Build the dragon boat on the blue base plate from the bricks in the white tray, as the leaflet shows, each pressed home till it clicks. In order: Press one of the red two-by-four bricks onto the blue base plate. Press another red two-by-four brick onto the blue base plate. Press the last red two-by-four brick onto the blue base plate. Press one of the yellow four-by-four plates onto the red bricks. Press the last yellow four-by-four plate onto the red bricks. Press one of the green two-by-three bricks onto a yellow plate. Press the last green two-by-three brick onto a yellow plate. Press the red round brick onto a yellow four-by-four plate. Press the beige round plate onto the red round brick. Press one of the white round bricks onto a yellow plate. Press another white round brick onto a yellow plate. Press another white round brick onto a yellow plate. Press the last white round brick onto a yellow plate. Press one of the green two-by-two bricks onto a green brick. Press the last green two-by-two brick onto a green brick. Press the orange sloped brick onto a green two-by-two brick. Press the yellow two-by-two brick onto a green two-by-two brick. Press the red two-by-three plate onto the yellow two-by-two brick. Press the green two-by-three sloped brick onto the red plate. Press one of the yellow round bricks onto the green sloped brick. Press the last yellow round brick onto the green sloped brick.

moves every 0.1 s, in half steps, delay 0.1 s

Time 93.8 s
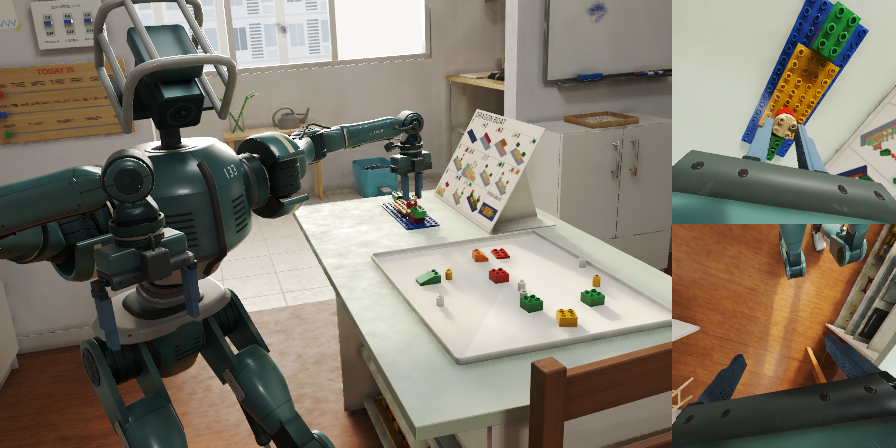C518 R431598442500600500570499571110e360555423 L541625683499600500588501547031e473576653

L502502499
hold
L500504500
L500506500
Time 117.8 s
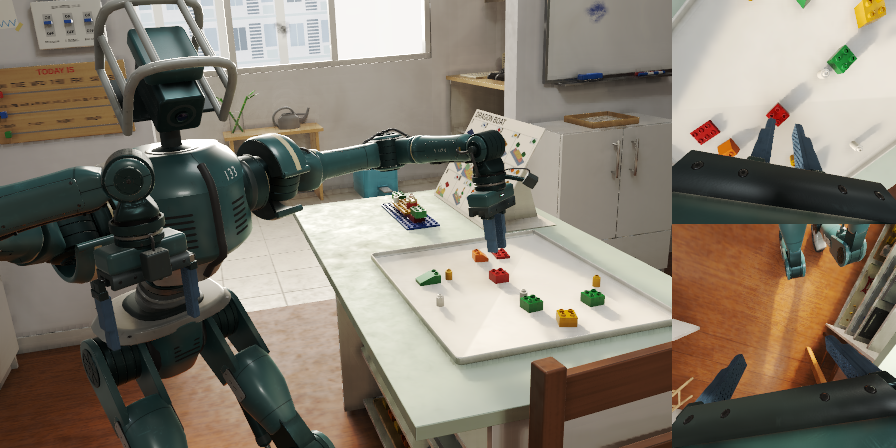C518 R431598442500600500570500571110e360556423 L576622558509599491432500427024e525579621

L533524397502520499500e543520406
L522534437499514498500e522514444
L510540475
L502528496
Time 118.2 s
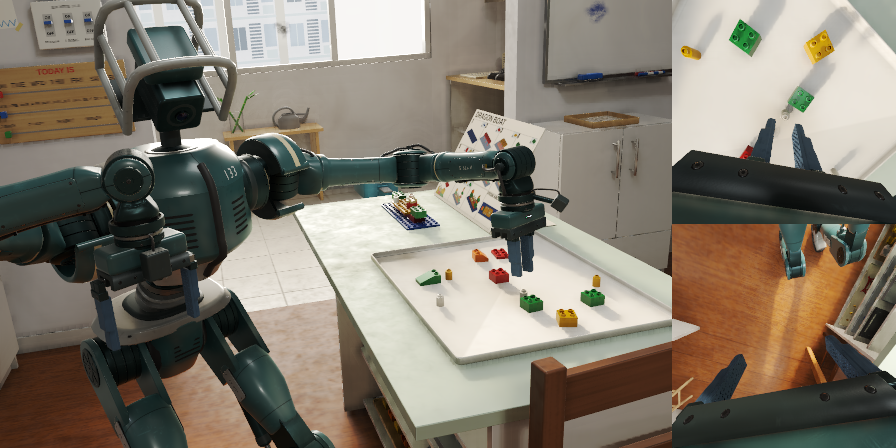C518 R431598442500600500570500571110e360556423 L583628537506599491421500438024e535585601

hold
hold
L501498502500500500500
L500500500
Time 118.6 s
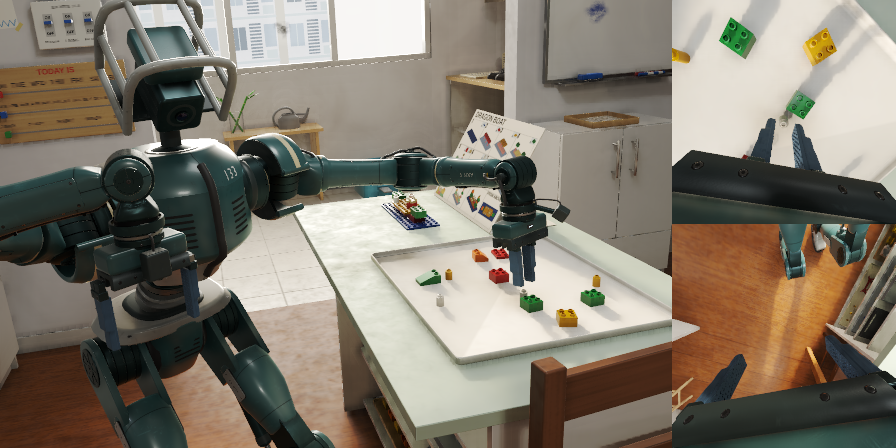C518 R431598442500600500570499571110e360556423 L583630537507599491421500438024e535585602

L500502500
L500510500
L500520500
L500526500
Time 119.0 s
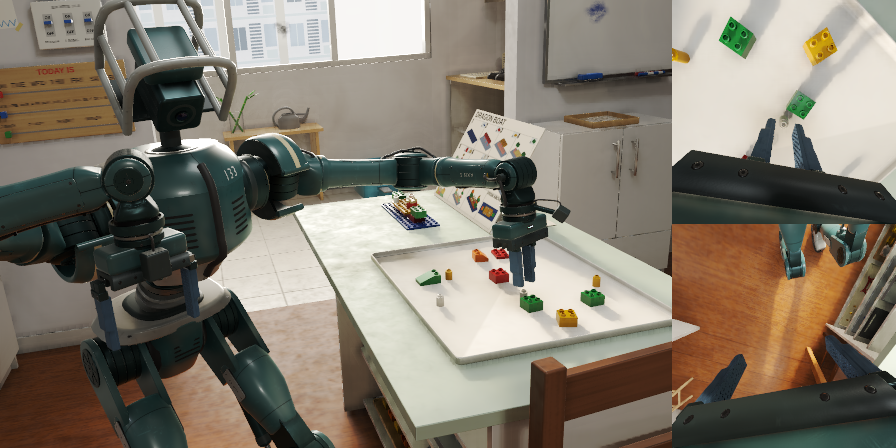C518 R431598442500600500570499571110e360556423 L583632537507599491421500438024e535586602

L500528500
L500524500
L500518500
hold
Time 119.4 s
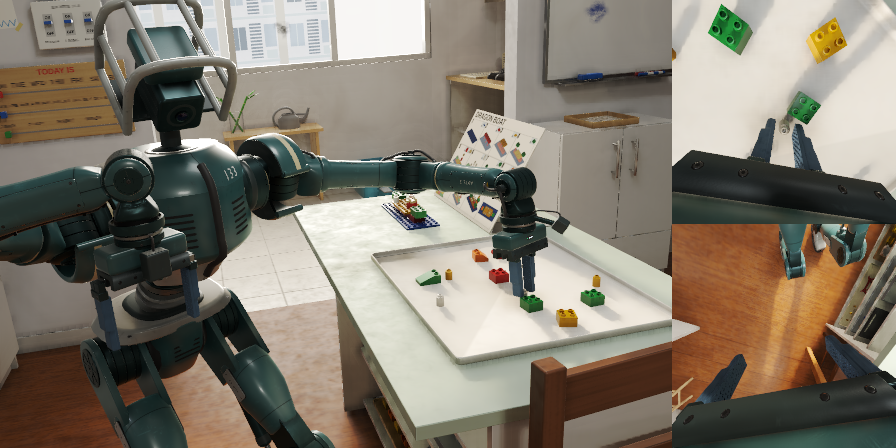C518 R431598442500600500570499571110e360556423 L583637537507599491421500438024e534587602

hold
hold
L500500500500500500475
hold
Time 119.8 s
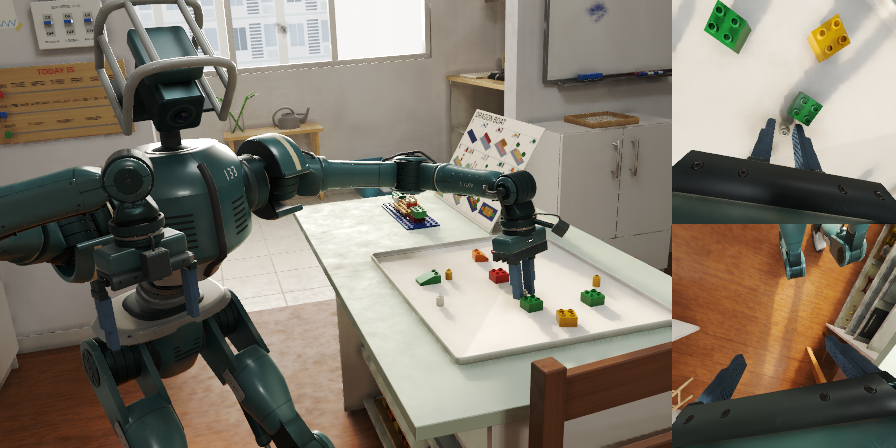C518 R431598442500600500570499571110e360556423 L583638537507599491421500438024e534587602

hold
hold
hold
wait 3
L500476500
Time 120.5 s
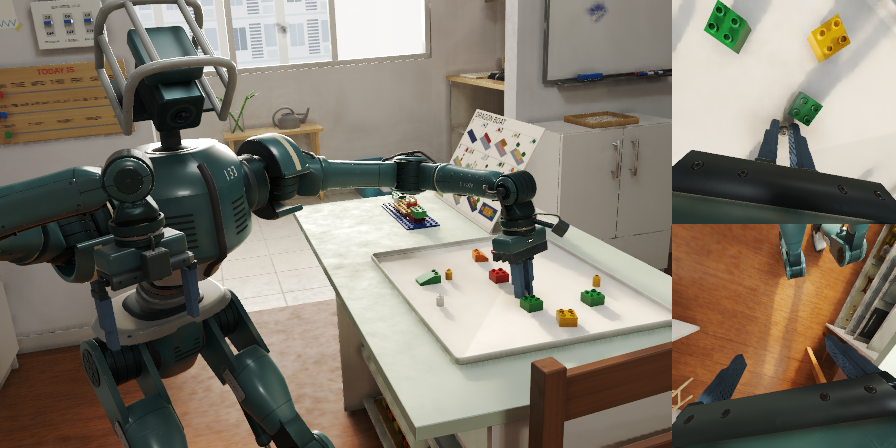C518 R431598442500600500570500571110e360556423 L583638537507599491421500438014e534587602

L499452505
L489442540
L480448578500498500500
L474460610
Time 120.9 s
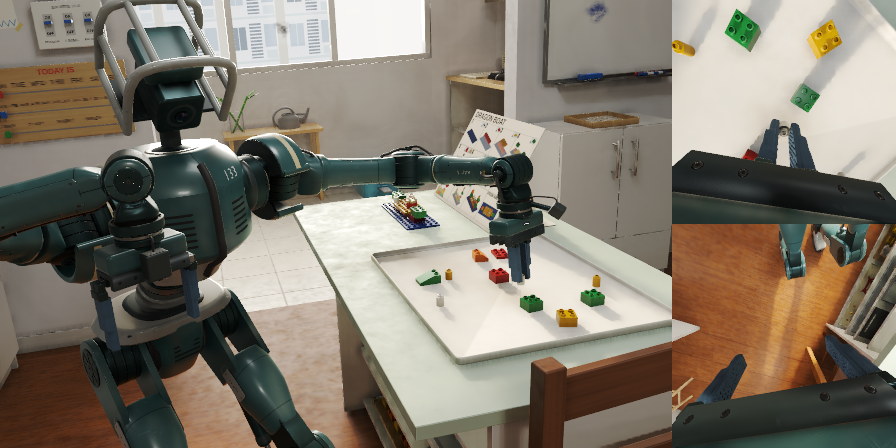C518 R431598442500600500570499571110e360556423 L582628542507599491421500438014e534585604

L470472624501498502500
L468480628501498502500
L469484629
L469486629
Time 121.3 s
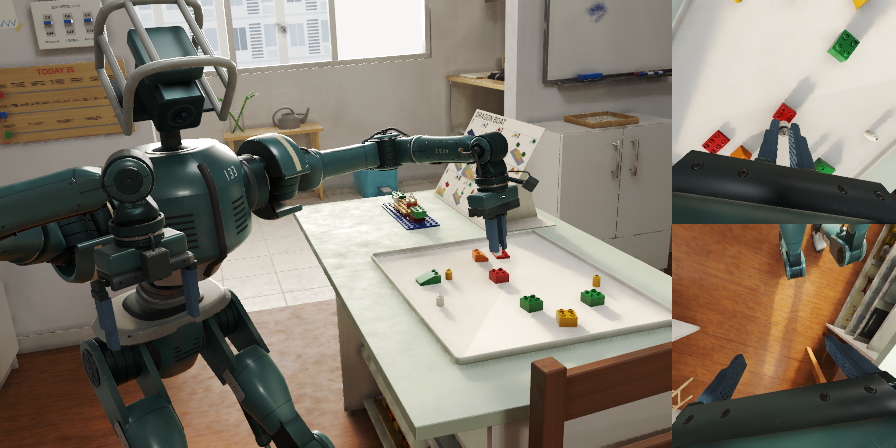C518 R431598442500600500570499571110e360556423 L575622571507599491422500437014e518575629

L468488632500498500500e416458570
L467490630e412468563
L469492629500498500500
L469492629501498502500
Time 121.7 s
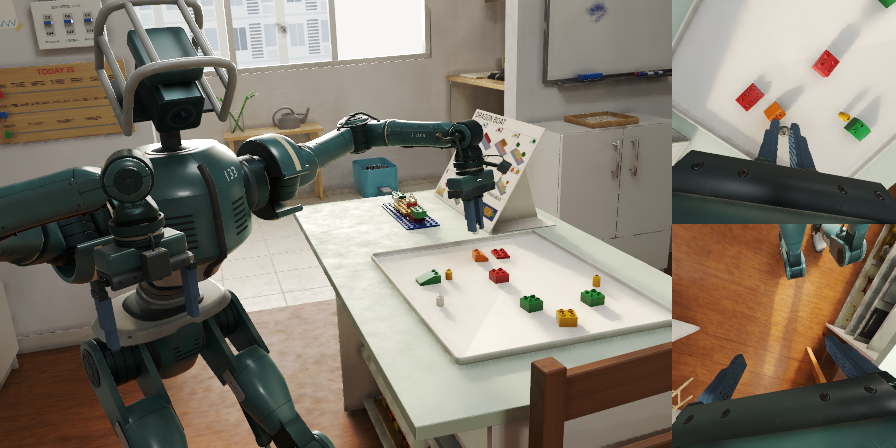C518 R431598442500600500570499571110e360556423 L569620595508599491423500436014e505569640

L468494632501496502500
L469494629
L470496631500498500500e434494522
L468498632500498500500e440502518
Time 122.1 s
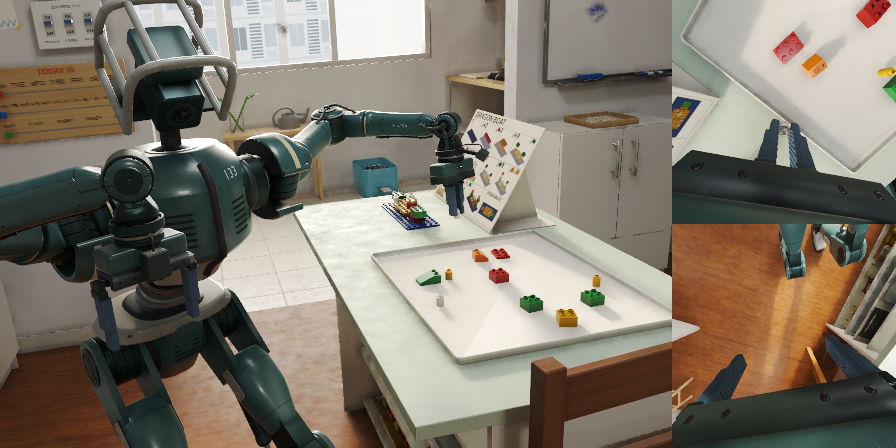C518 R431598442500600500570499571110e360556423 L562618626507599491424500435014e484563649

L469498629
L468498632501498502500
L467500630
L468502632502496499500
